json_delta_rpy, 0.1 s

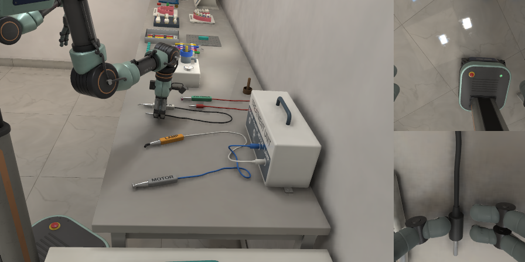R 399 -269 9, -4 6 -100, -84 -54 0, 17, tips 0 -17 127, 12 18 129, -12 17 129. L 462 234 128, 0 0 -100, 0 -100 0, 126, tips 0 75 145, 12 -74 147, -12 -74 147. Base. Camera -514 -952 655, 74 42 -53, 54 -84 8

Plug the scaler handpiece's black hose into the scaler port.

{"right": {"position": {"x": -0.6, "y": -0.6, "z": -2.8}, "grip": 0.19}, "left": {"position": {"x": -0.2, "y": -0.3, "z": 0.2}}}
